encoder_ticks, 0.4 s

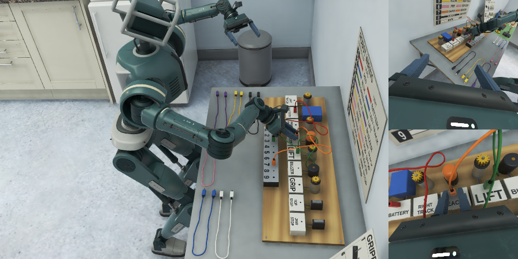R joints 81 28 -100 99 -149 69 -92, 587 -91 64, 73 -1 -68, -2 -100 0, 23. L joints -45 68 55 110 -46 63 -61, 391 377 225, 53 -76 -39, -82 -57 0, 110. Torso joints 309. Base. Camera 474 -1379 1293, -16 72 -67, 99 12 -11
2973,2372,905,3174,355,2834,1005,23,1539,2823,2674,3298,1524,2769,1353,110,309,0,0,2048

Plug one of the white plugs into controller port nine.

3014,2404,941,3265,421,2902,1018,27,1539,2823,2674,3298,1524,2769,1353,110,309,0,0,2048
